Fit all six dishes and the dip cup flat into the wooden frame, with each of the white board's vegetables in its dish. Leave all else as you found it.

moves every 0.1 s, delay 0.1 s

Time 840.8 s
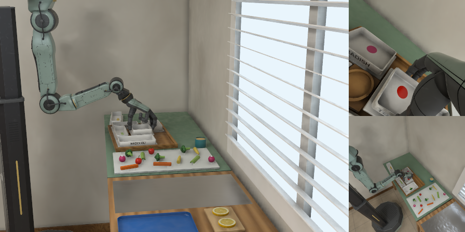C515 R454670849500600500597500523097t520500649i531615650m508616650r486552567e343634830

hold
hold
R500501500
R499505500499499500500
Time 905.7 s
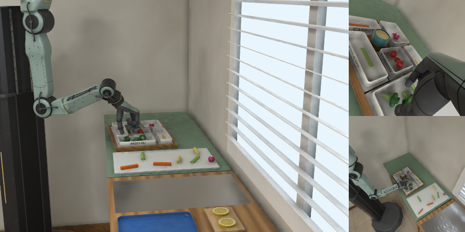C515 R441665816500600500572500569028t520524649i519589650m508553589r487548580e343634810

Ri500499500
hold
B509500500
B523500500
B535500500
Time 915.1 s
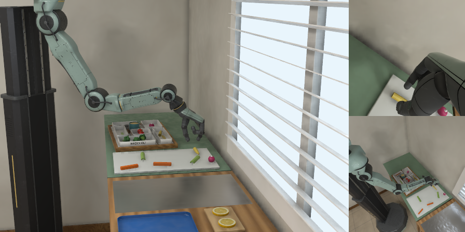C515 R524669789499600502598500519018t519531649i521581650m508553590r487548580e411620790

R505508493
R501502499
R500500501499500500500
hold
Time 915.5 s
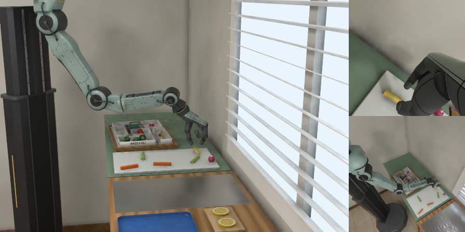C515 R525671787500600500598500520018t519531649i521581650m508553590r487548580e412619789

R500501500t501502500i500498500
R500508499500499500500t500505500i500495500
R500516499500497500500i500495500
R500519500t500505500i500495500
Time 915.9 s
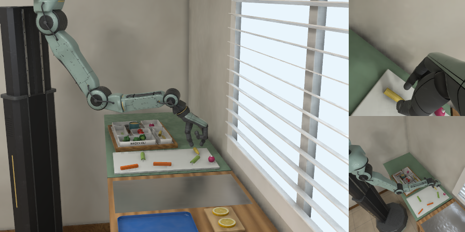C515 R526675786500600500598500522012t519534649i521578650m508553590r487548580e412619789

R500518500500498499500t500504500i500495500
R500511500t500504500i500495500
R500503500500500500500t500504500i501494500
Rt500504500i501494500
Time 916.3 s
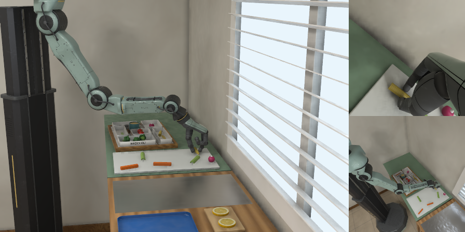C515 R526680786500600500597500524005t519539649i521572650m508553590r487548580e413619788

Rt500505500i501496500
Rt500503499i500496499m500500499r500500499
Rt501505498i501495498m500499496r500500497
Rr500500496
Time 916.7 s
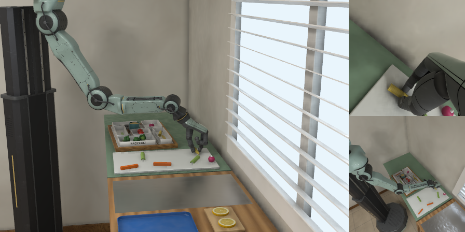C515 R526680786500600500597500523003t519539649i521570651m508553588r487548579e413619788

Rt501508498i501493498m500500496
Rm500500496r500500497
Rm500500496r500500497
R500497500
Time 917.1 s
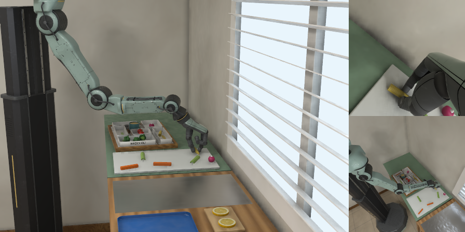C515 R526680786500600500597500523002t519540649i521570651m508552583r487549574e413619788

R499485500m500501497r500501497
R497472503
R489462512503502501500
R479460523506504502500
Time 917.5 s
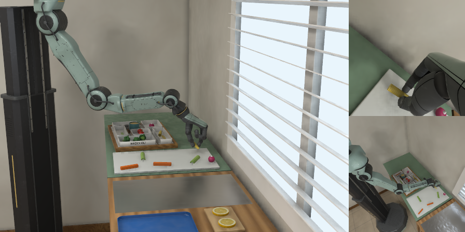C515 R523669789500600502598500522003t519540649i521570651m508553580r487549571e410620789

R469470533509506502500
R462484540511507502500
R458495544512507502500
R457500545513508502500
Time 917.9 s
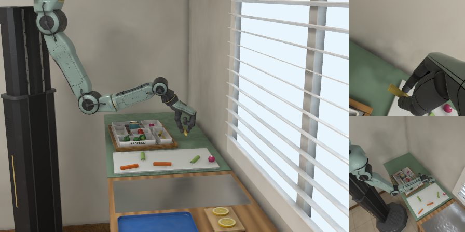C515 R507660806499599516599499512003t519540649i521570651m508553580r487549571e396627794

R458503545513508502500
R459507543512507502500
R463515538511506501500
R469523532510505500500
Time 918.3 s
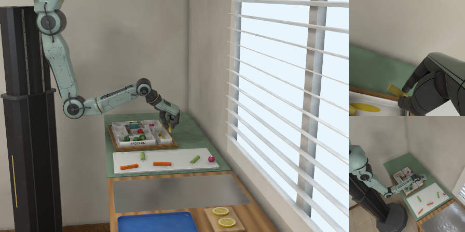C515 R490663825500594533600499501003t519540649i521570651m508553580r487549571e376633798

R481527520506503500500
R493527508503501500500
R499518501
R500507500
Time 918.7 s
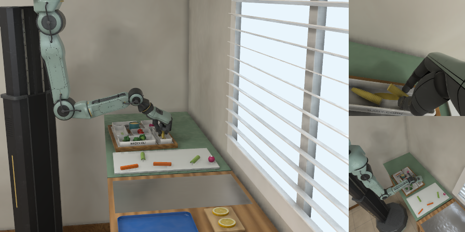C515 R484673831501592539600499498003t519540649i521570651m508553580r487549571e368634798

hold
R499499500
hold
hold
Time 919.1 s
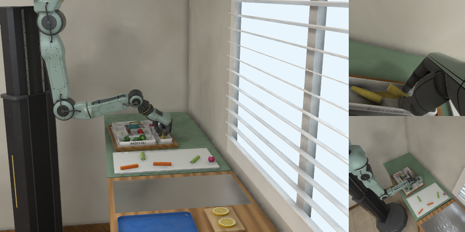C515 R484673831501592539600499498003t519540649i521570651m508553580r487549571e368634798

R500501500t501504499i501496499
R500502500t500501500i500499500
Rt500499500i500501500
hold
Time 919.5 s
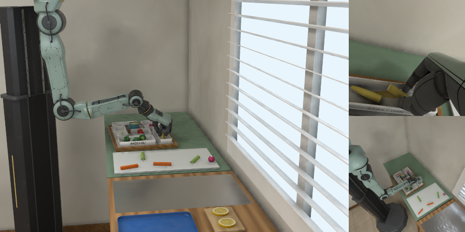C515 R484674831501592539600499498004t519539649i521571651m508553580r487549571e368634798

Rt500499500i500501500
Rt500498500i500501500
R500496500t500495500i499505500
R501492498t500491500i499509499m500499504r500499504
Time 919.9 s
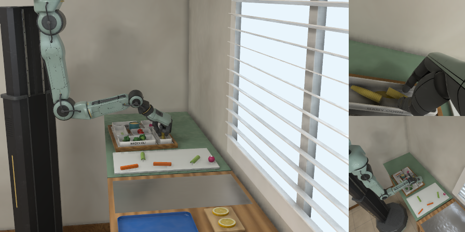C515 R484673831501592539600499498006t519538649i521572651m508553580r487549571e368634798

R505488492499502501500t500488499i498511499m500498505r500499506
R512485484497504501500t500489500i498511500m500499505r500499506
R523489469495507501500t500490500i499511500m500499504r500500504
R533495456493510501500t500495500m500500503r500500503
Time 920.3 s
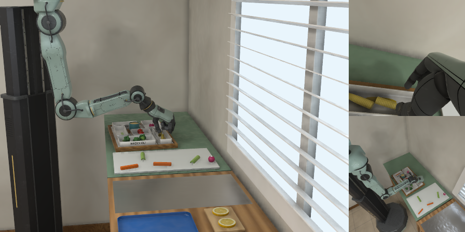C515 R490668823503594535600500491026t519524649i519586650m508552586r487548578e374633798

R537499450492512501500m500500503
R538499448492513501500i500501500
R537499449492512501500m500501502
R537499449492512502500
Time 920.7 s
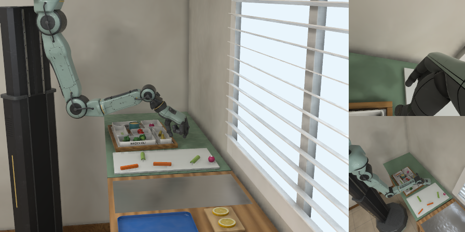C515 R507668800506597524596500473030t519522648i519590650m508552589r487548580e389630795

R538499449491512502500
R539499449491512502500
R539500449492512503500
R538500450492512503500
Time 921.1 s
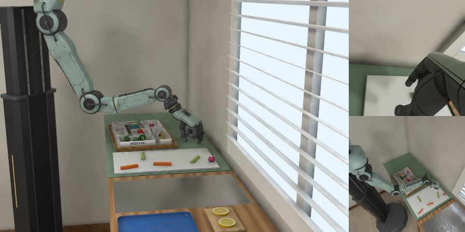C515 R524668777504599512590501456030t519522648i520590650m508552590r487548580e408622791

R534499455493511503500
R530500460494510503500
R525503467494508502500
R518508476495506501500
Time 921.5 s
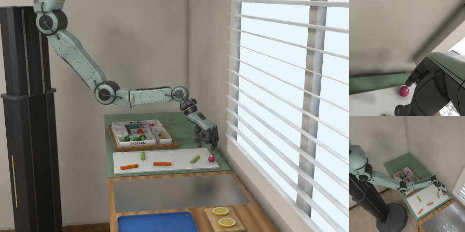C515 R538668758500600503582501443030t519522648i520590650m508552590r487548580e426609785

R511510485497504500500
hold
R501501500
hold
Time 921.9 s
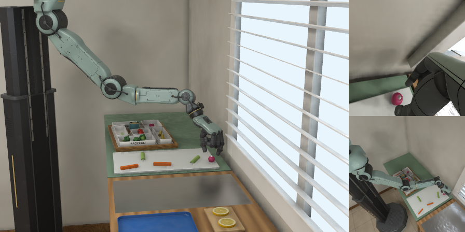C515 R541671754500600500580500441030t519522648i520590650m508552590r487548580e430605784

hold
R500509500t500503500i500497500
R499517500t500505500i500495500
R499519499i500495500
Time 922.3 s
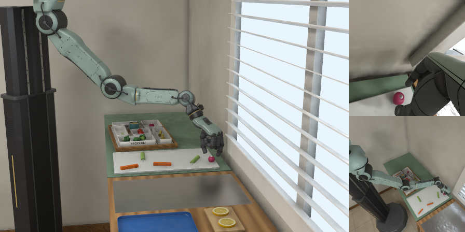C515 R541675754500600500581500441027t519524648i520588650m508552590r487548580e430605784

R500517499t500504500i500495500
R500510500t500503500i500495500
Rt500503500i500495500
R500500500500500500500t500503500i501494500
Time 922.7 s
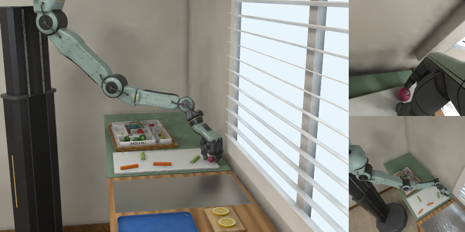C515 R541680754500600500580500441020t519529648i520582650m508552590r487548580e431604784

Rt500503500i501494500
Rt500503500i501494500
Rt500504500i500495500
Rt500501500i500498500
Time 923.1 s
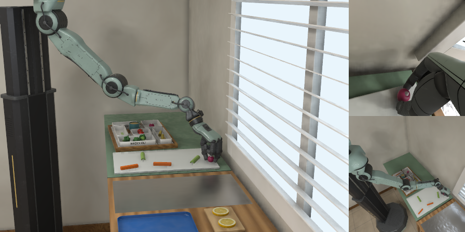C515 R541680754500600500580500441014t519531649i521576651m508552590r487548580e431603784

Rt500504499i500495498m500500498r500500498
R500497501i501495498m500499496r500500496
R499485501t500507499i501494499
R498473504m500500496r500500496
R493471513500498500500t501507499m500500496r500500497
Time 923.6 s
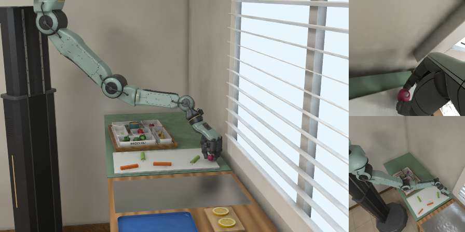C515 R541675754500600500580500441013t519531649i521575650m508552586r487548576e429606785

R488474523500495500500t501506499m500500496r500501497
R484477529500494501500
R479483540500493501500i501494498m500501497r500501498
R473491550500491501500
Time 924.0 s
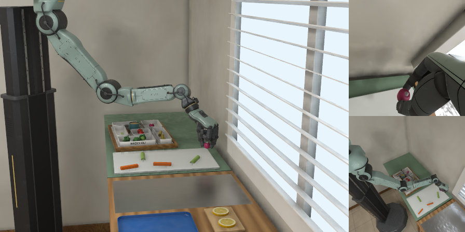C515 R535663765501600500584499446013t519532649i521575651m508552582r487549573e420614790

R470498556500490501500
R470500556500490501500
R470501556501490501500
R471501556501490501500
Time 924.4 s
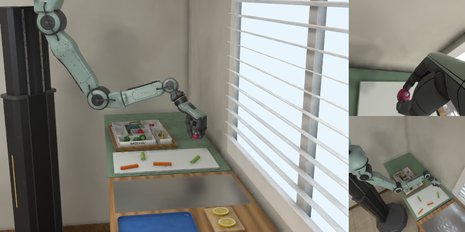C515 R522662789501600499591499459014t519532649i521575650m508553580r487550572e406623798

R471501556500490501500
R470501556500490501500
R470501556501489501500
R470502556501489501500
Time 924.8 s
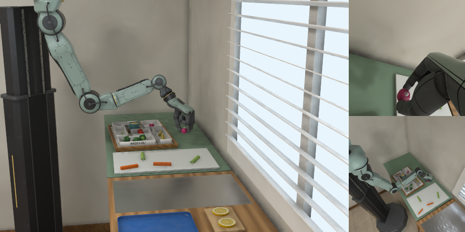C515 R508662814501600499596499474014t519532649i521575650m508553580r487550572e394628804

R471502556501490501500
R471501556501490501500
R470501557501490501500
R470501556501490500500
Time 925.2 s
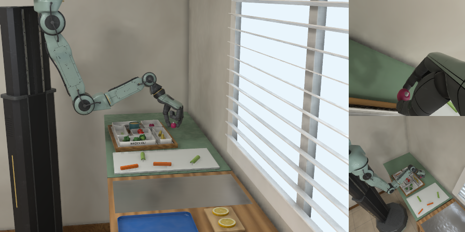C515 R495662838500600499599500489014t519532649i521575650m508553580r487550572e386630808

R470501556500490500500
R470501556500490501500
R471501556501489501500
R472501555501490501500
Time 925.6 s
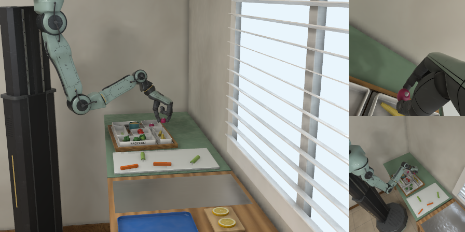C515 R481662863501600499600499504014t519532649i521575650m508553580r487550572e382631813

R472503554501490501500
R473507552501490500500
R476516545501492500500
R480524536501494501500
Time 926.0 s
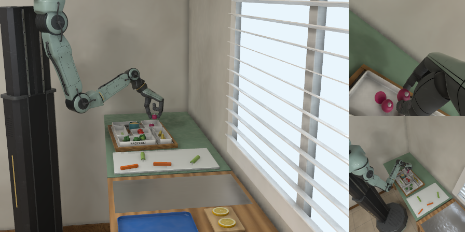C515 R468665886501600499598499519014t519532649i521575650m508553580r487550572e380630818

R489528521501496501500
R496527508
R499516501
R500505499
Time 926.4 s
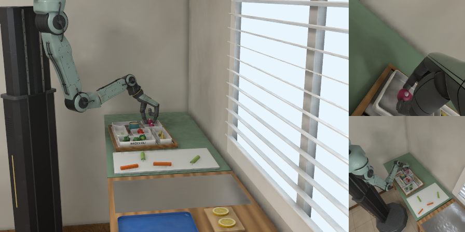C515 R464676894500600499597501523014t519532649i521575650m508553580r487550572e379630819

hold
hold
Rt501504499i500496499
R500501500t500501500i500499500
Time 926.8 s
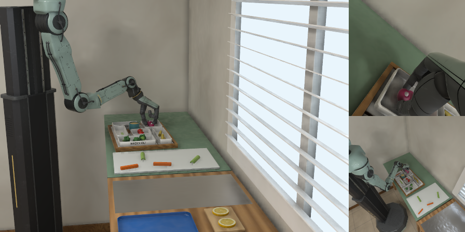C515 R464677894500600500597500523014t519531649i521575650m508553580r487550572e378630819

Rt500499500i500501500
hold
Rt500499500i500501500
Rt500499500i500501500
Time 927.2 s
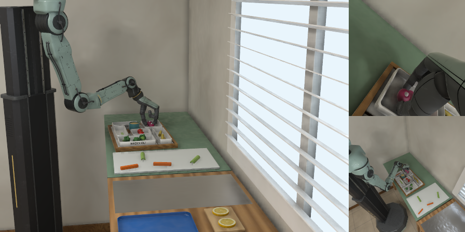C515 R464677894500600500597500523016t519530649i521577650m508553580r487550572e378630819

R500497500t500497500i500503500
R500492499t500494500i499508500m500500502r500499502
R500481499t500492500i498511500m500498504r500499505
R501472495t500490500i498512500m500498505r500499506
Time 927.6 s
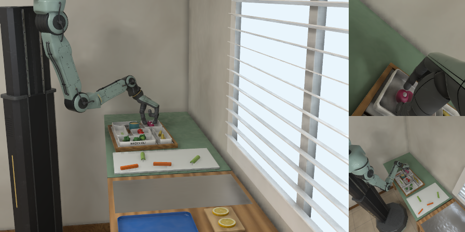C515 R464673894500600500597500523025t519525649i520584650m508553582r487549574e379630819

R504474475500501500500t500489500i499512500m500498505r500500505
R506481453500502500500t500489500i500511500m499501505r500500503
R507490441500503500500t500489500i500511500r500500502
R508497438500504500500t500489500i500511500m500502503
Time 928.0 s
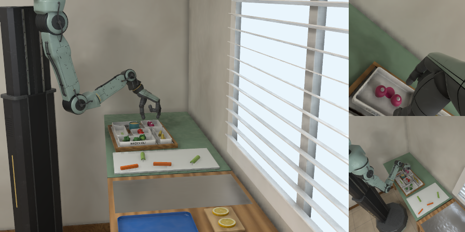C515 R466664876500600501598499521044t519512649i519598650m508552588r487548579e375632811

R508501437499504500500t500488500i500511500
R508501438499504500500t500488500i500511500m500500501
R508500439499504500500t500491500i500509500
R509500439499503500500t500496499i500506499
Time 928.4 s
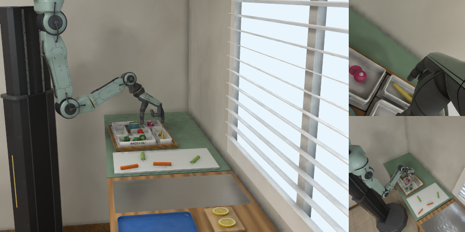C515 R470664848500600501599500515066t519497649i519612651m508553590r487548579e368634802

R509500438499503500500t501500500
R508500438499504500500
R508501439499504500500
R508501439499504500500
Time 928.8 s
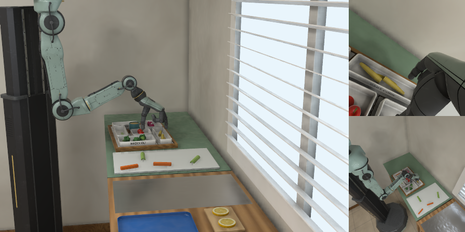C515 R475664821500600501599500510068t520497649i519615650m508552590r487548579e365634798

R508500439499504500500
R509500438499504500500
R509500438499503500500
R508500439499503500500
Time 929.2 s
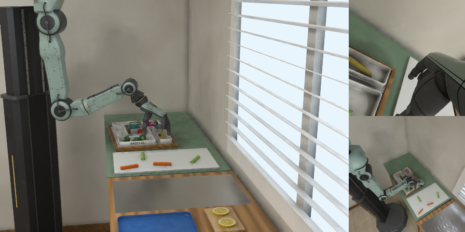C515 R479664793500600501600500505067t520497649i519615650m508552590r487548579e368634796

R508500439499504500500
R508500439499504500500
R509499438499504500500
R509500439499504500500
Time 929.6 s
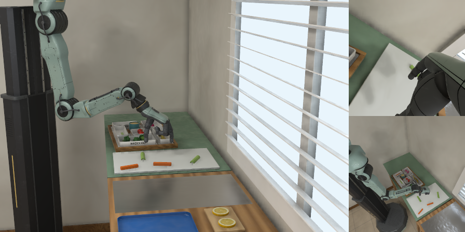C515 R483664766500600501600500499067t520497649i519615650m508552590r487548579e376633791

R508503441499504500500
R507507447499503500500
R505515466
R502521487499501500500
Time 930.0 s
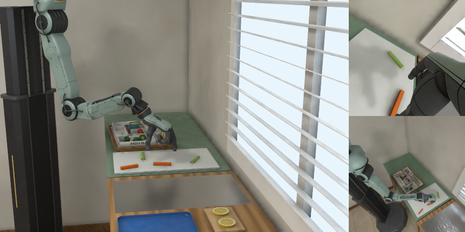C515 R486667743500600501600500495067t520497649i519615650m508552590r487548579e384630782

R500515498
R500505501
hold
hold
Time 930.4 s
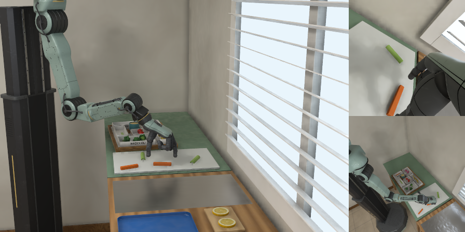C515 R486671743500600500600500495067t520497649i519615650m508552590r487548579e383630783

R500508501i500497501
R500516501t499504500i500494501
R500519501i500494500
R501517501i500497500
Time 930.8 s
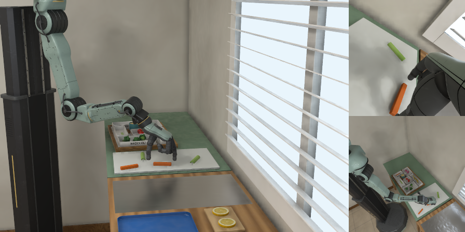C515 R486677743500600500600500495062t519500649i519610650m508552590r487548579e383631783

R500511500t500503500i500498500
Rt500503500i500496500
R500500500i500497500
Rt500503500i500497500
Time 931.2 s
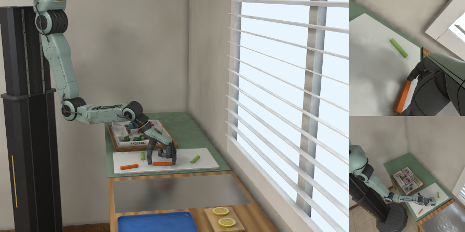C515 R486680743500600500600500495057t519504649i519606650m508552590r487548579e382631784

Rt500503500i500496500
hold
Rt500503500i500497500
Rt500499500i501500500
Rt500504500i500496500m500500497r500500498
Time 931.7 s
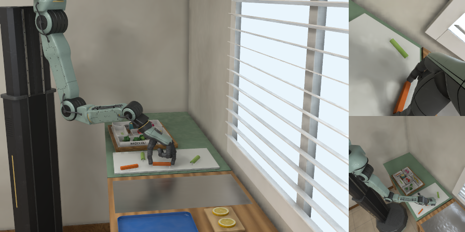C515 R486680743500600500600500495053t519506649i519603650m508552590r487548579e382631784

Rm500499496r500500496
R500497500i500496500
R500484500t500505500i500495500m500500496r500500496
R499469502i501495500m500500496r500500497
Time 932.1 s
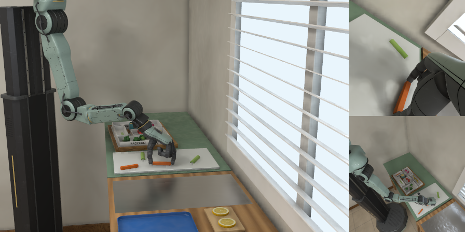C515 R486677743500600500600500495051t519507649i519602650m508552585r487548575e382631783

R496457511500499500500r500501497
R491453524m500500497r500501498
R484467541500498500500
R479485555500496501500
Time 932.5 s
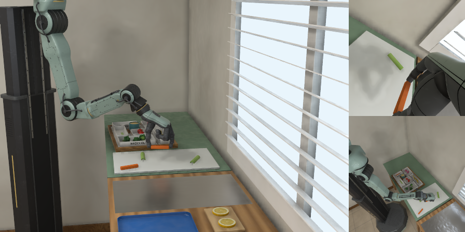C515 R482659754501600500600499496051t519507649i520602650m508552581r487549572e379632787

R477495561500496501500
R477499562501496500500m500501499r500501499
R476501561501496500500
R476501560501496501500
